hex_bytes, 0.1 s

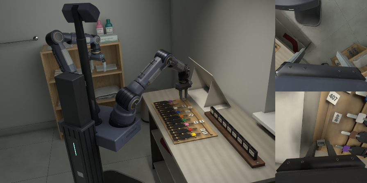R 269 917 1797, 0 100 0, -87 0 -49, 35. L -346 683 1899, 0 100 0, -84 0 54, 110. Base. Camera 955, -3 43 90, 100 8 0

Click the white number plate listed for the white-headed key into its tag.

8057FD81A800800800AF2800800800800800800000800800800
